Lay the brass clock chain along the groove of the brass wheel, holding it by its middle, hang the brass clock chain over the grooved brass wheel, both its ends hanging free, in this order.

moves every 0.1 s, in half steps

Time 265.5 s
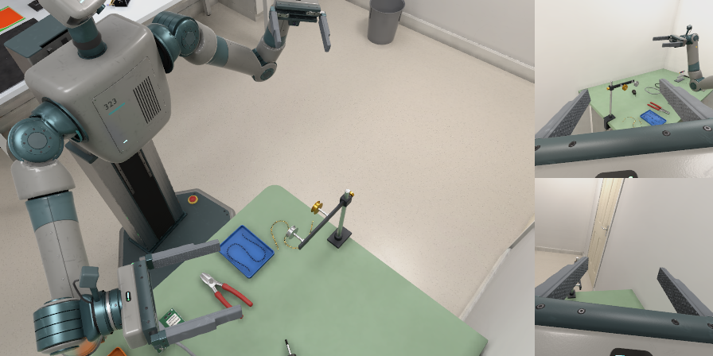C555 R475668316594511532534482408128e381736316 L516679481508511401403478490128e482750553

R498498501 L498498501
L493508492503502497500
L489522481507506495500
L481546462513514489500
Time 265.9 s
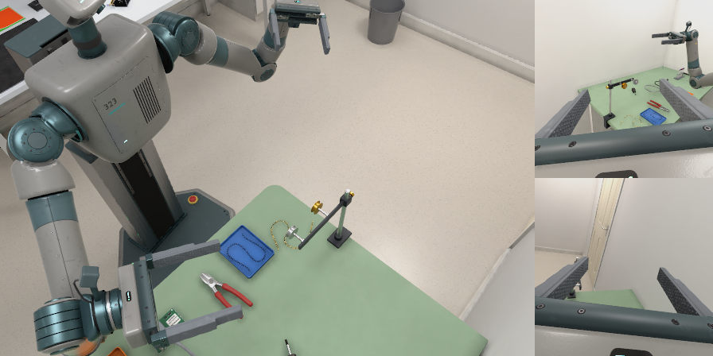C555 R475668316594512532534482408128e381736316 L516681479506513401402480491128e481750553

L472570444518520485500
L465590430523524481500
L462602420527528480500
L459606417530530477500
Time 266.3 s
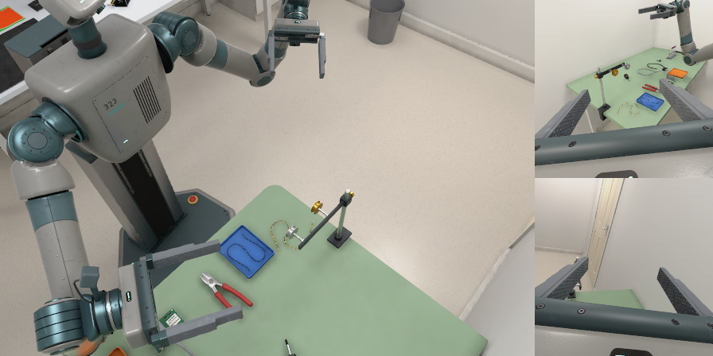C555 R475668316594512532534482408128e381736316 L511695468495526403401490502128e480753549

L459610417530530477500
L459610417531530474500
L459612419530530477500e511512464
L460610421530528477500e514512461
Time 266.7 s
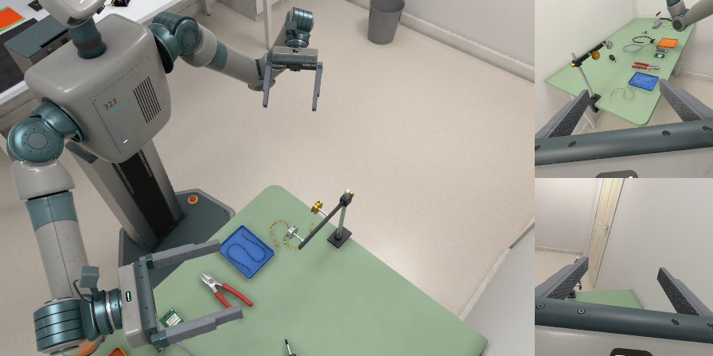C555 R475668316594512532534482408128e381736316 L505713454484542411402501519128e481755545

L463604424528528478500e517506469
L468588437525524481500e521488495
L475570452520518485500e522480507
L483548470513512489500e516484509
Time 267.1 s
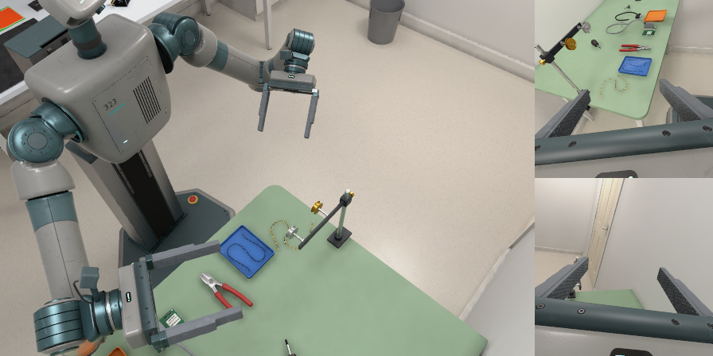C555 R475668315594512532534482408128e381736316 L500727444478556420406508532128e484755542

L490526484
L495510493503502497500
L497502499
hold
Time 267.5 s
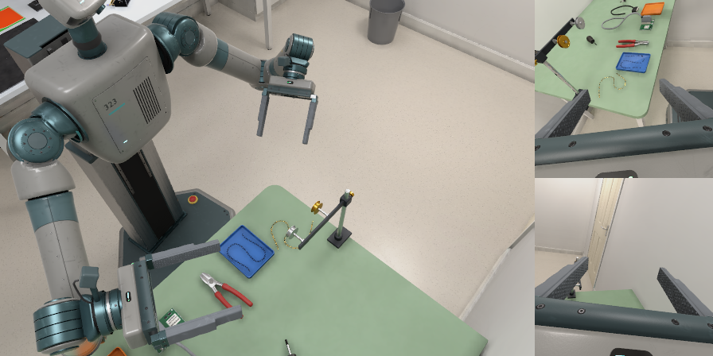C555 R475668316594512532534482408128e381736316 L499729443477558422406509534128e485754543

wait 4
L497496503
hold
hold
L498498501
hold
hold
L500512487502502499460
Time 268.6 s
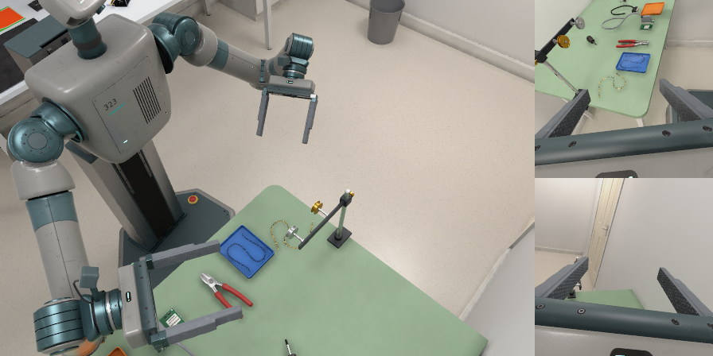C555 R475668316594512532534482408128e381736316 L499729443477558422406509534128e485754543

L500526470504504499460
L503548446508506499460
L507564428512506498460
L508578413515508499460
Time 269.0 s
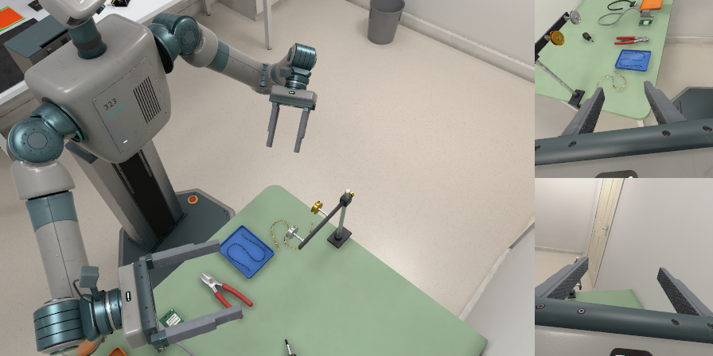C555 R475668316594512532534482408128e381736316 L500736436475561424407508537059e487755538

L507584404516508499471e520522411
R496498501 L506588401516510499500e517522403
L507588398516510497500
L507590398516510497500
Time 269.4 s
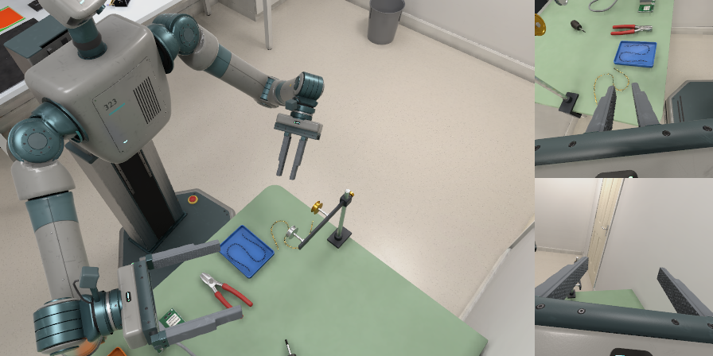C555 R475668315594512532534482408128e381736316 L501749420471567431410505542030e490759524

L507590398518510496500
L506586401516508497500
L504578408516508497500
L504564425512506498500e505504422
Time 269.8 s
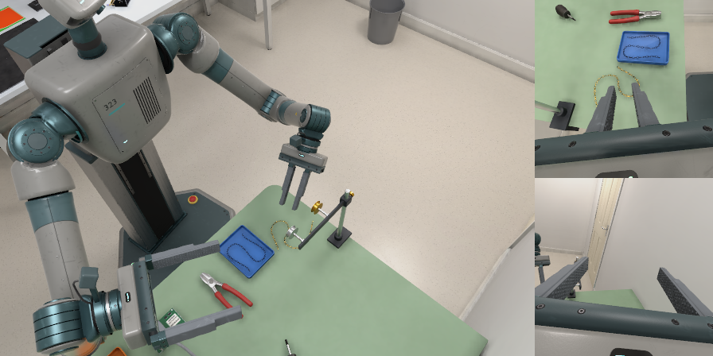C555 R475668315594512532534482408128e381736316 L502764404468573440412501548030e492760509

L502548444510504499500e502504438
L502530468506502498500
hold
hold
